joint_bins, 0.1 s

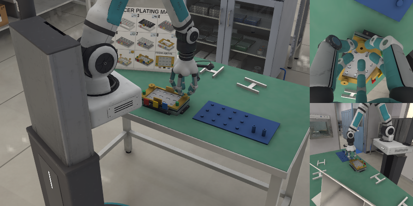R joints 0 24 129 1 28 -167, 461 2 78, 0 1 -100, -97 23 0, 34, tips 0 -25 146, 23 -8 146, 15 20 147, -15 20 147, -24 -7 147. Torso joints 715. Base. Camera -474 -977 919, 52 65 -56, 78 -63 -1

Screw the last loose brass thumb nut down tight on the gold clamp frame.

128 128 128 128 128 128 55 128 128 128 128 128 128 128 128 128 128 128 128 128 128 128 128 128 128 128
